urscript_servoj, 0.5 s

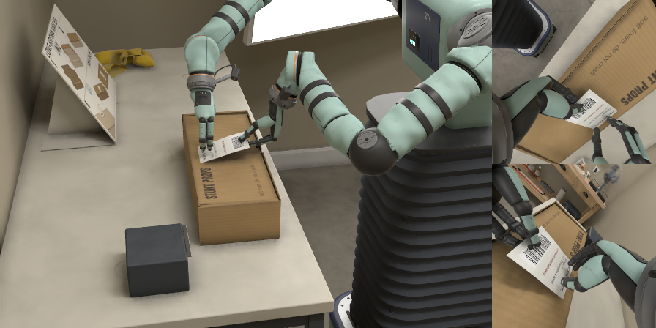R joints 104 20 -121 51 -20 46 97, 592 36 124, 0 1 -100, 16 99 1, 24, tips 12 21 104, 18 57 105, 4 58 105. L joints 56 25 -54 108 69 -120 -68, 511 40 125, 93 -3 -37, 37 1 93, 0, tips 14 -37 104, 18 -44 105, 4 -44 105. Torso joints 260. Base. Camera 737 1371 818, -15 -86 -49, -98 17 0
servoj([1.8219, 0.3490, -2.1158, 0.8816, -0.3428, 0.8061, 1.7009]) # right
rq_move(180) # right
set_thumb([0.012, 0.021, 0.104]) # right
set_index([0.018, 0.057, 0.105]) # right
set_middle([0.004, 0.058, 0.105]) # right
servoj([0.9788, 0.4375, -0.9381, 1.8765, 1.1970, -2.0977, -1.1854]) # left
rq_move(255) # left
set_thumb([0.014, -0.037, 0.104]) # left
set_index([0.018, -0.044, 0.105]) # left
set_middle([0.004, -0.044, 0.105]) # left
set_torso([0.260])
set_base([0.000, 0.000, 0.0000])

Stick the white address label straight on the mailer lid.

servoj([1.7666, 0.3177, -2.1085, 0.8335, -0.3454, 0.7928, 1.6780]) # right
set_thumb([0.013, 0.021, 0.104]) # right
set_index([0.018, 0.058, 0.106]) # right
set_middle([0.004, 0.057, 0.105]) # right
servoj([0.9791, 0.4372, -0.9380, 1.8743, 1.1968, -2.0958, -1.1878]) # left
rq_move(254) # left
set_thumb([0.018, -0.067, 0.085]) # left
set_index([0.015, -0.021, 0.092]) # left
set_middle([0.004, -0.035, 0.100]) # left
set_base([0.000, 0.000, -0.0002])
